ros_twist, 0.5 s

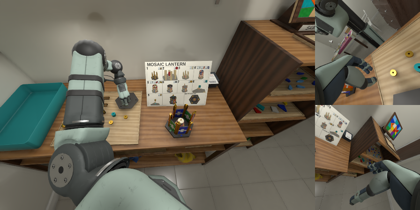R 404 -251 422, 1 0 -100, 100 0 1, 81, tips 13 -10 103, 18 89 104, 3 90 105, -11 90 102. L 372 435 141, 0 -4 -100, 59 81 -3, 19, tips 13 -24 104, 20 -55 105, 6 -55 105, -8 -33 55. Base. Head 33 53. Camera 116 41 684, 51 33 -80, 55 -84 0

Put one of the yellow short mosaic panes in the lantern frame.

right_twist: {linear: {x: 0.000, y: 0.001, z: 0.000}, angular: {x: 0.00, y: 0.00, z: 0.00}}
right_gripper: {position: 0.081}
right_thumb: {thumb_x: 0.000, thumb_y: 0.000, thumb_z: 0.000}
right_index: {index_x: 0.000, index_y: 0.000, index_z: 0.000}
right_middle: {middle_x: 0.000, middle_y: 0.000, middle_z: 0.000}
right_ring: {ring_x: 0.000, ring_y: 0.000, ring_z: 0.000}
left_twist: {linear: {x: -0.103, y: 0.180, z: -0.074}, angular: {x: 0.03, y: 0.00, z: -0.35}}
left_gripper: {position: 0.019}
left_thumb: {thumb_x: 0.000, thumb_y: 0.000, thumb_z: 0.000}
left_index: {index_x: 0.000, index_y: 0.000, index_z: 0.000}
left_middle: {middle_x: 0.000, middle_y: 0.000, middle_z: 0.000}
left_ring: {ring_x: 0.000, ring_y: 0.000, ring_z: 0.000}
cmd_vel: {linear: {x: 0.000, y: 0.000}, angular: {z: 0.000}}
head: {pan: 0.00, tilt: 0.00}
